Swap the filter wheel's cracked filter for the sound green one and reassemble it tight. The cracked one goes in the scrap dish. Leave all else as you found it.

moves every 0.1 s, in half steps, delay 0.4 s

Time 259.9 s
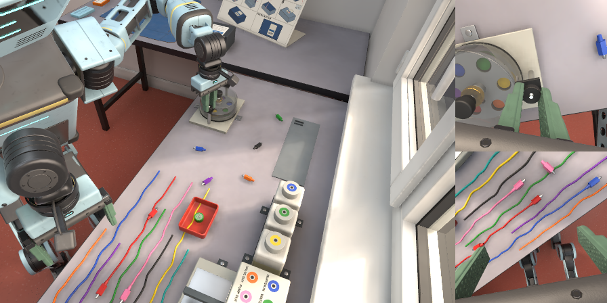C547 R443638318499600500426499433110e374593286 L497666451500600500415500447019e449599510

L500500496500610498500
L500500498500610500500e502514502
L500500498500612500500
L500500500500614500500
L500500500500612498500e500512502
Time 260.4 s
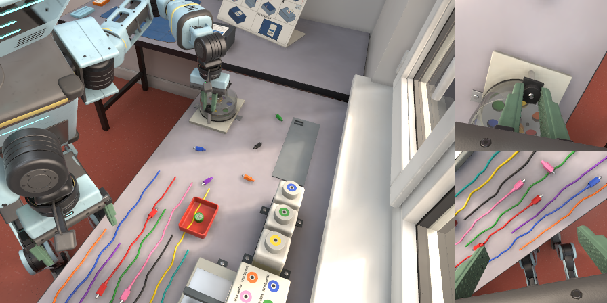C547 R443638318499600500426499433110e374593286 L497666451500600500411500546019e449602511

L500500498500610500500
L500500498500606500500
L502500498500568500500e500506502
hold
L500500498
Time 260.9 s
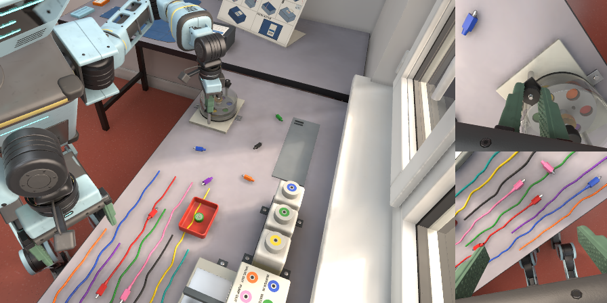C547 R443638318499600500426500433110e374593286 L497666451500600500493500600020e449605511

hold
L500500498498504500500
L500500498498524500500
L500500498500540500500
L500500498500530500500
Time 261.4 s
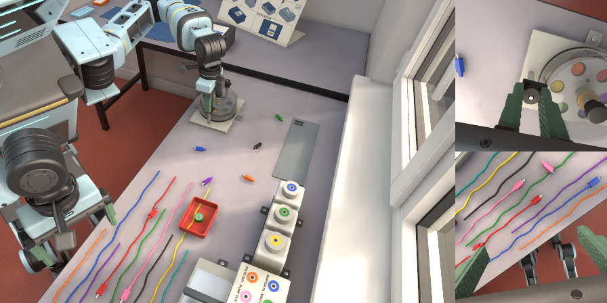C547 R443638318499600500426499433110e374593286 L497666451500600500533500594019e450606511

hold
hold
L500500498500522500500e500508502
L500500498500540500500
L500500498500532500500
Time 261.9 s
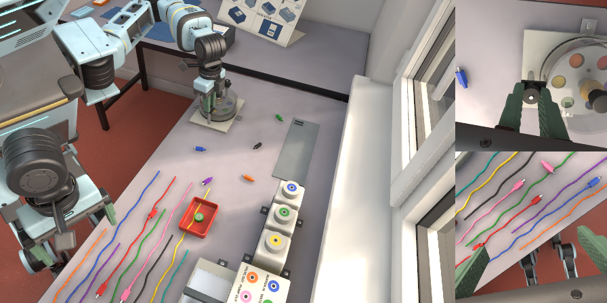C547 R443638318499600500426499433110e374593286 L497666451500600500551500586019e450606511

hold
hold
L498500498498504500510
hold
L500500500500502500500
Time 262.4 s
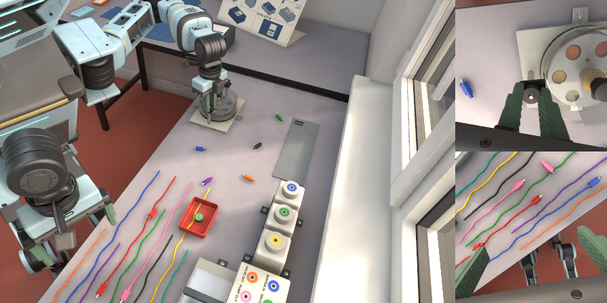C547 R443638318499600500426499433110e374593286 L497666451500600500566500575019e450607511

hold
L500498500
L500488500
L500476502500498500540
L507460514500490500540
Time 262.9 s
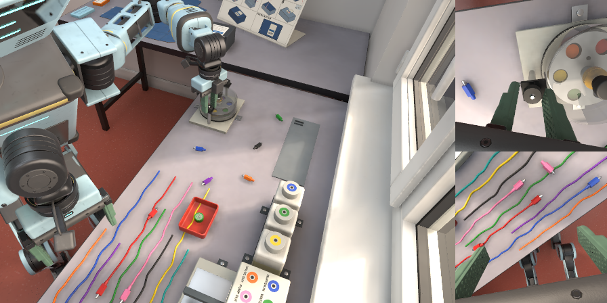C547 R443638318499600500426499433110e374593286 L497666450500600500567500574029e450607511

L516450527500478500540
L526448543500448500540e486494505
L535454556500420502540e488492503
L542460564500404502528e490484501
L544466568500398500500e488480501
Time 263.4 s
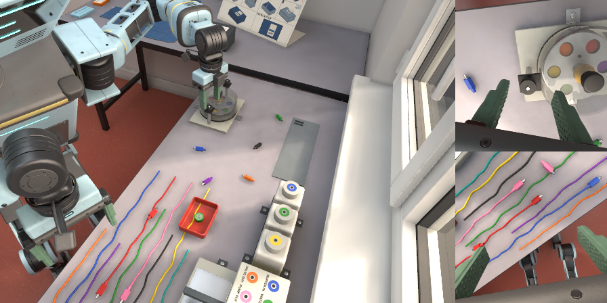C547 R443638318499600500426499433110e374593286 L498657453500600500561500579068e448606512

L542470568500398500500e492480498
L540476566500400500500e498480496
L531486550502420500500e502484496
L522492535502444500500
L511496517500472500500
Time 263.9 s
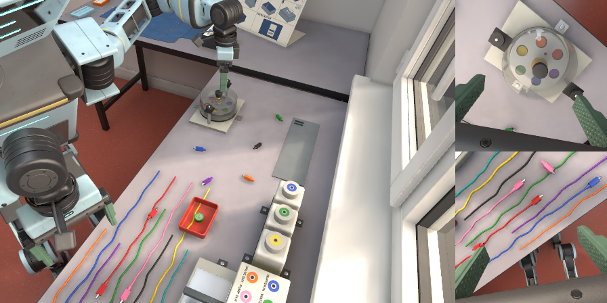C547 R443638318499600500426500433110e374593286 L510646470500600499478501597110e445601512

L504498504500490500500
hold
hold
hold
hold
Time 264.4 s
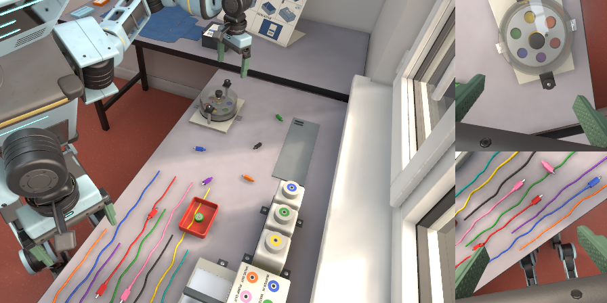C547 R443638318499600500426499433110e374593286 L515644479500600500437500577110e446599511

hold
hold
hold
hold
hold
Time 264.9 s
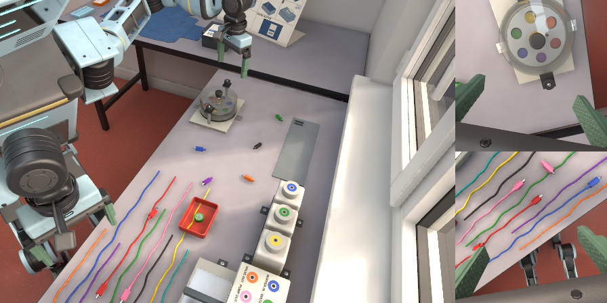C547 R443638318499600500426499433110e374593286 L515644478500600500437500578110e446599511

hold
hold
hold
hold
hold
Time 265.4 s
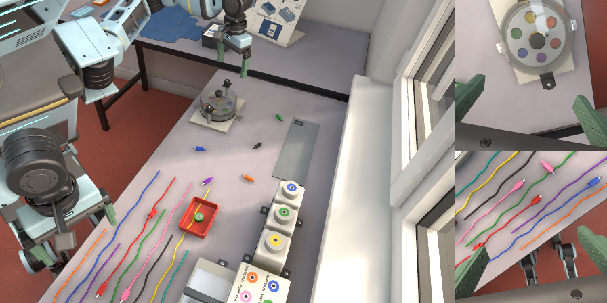C547 R443638318499600500426499433110e374593286 L515644478500600500437500578110e446599511

done
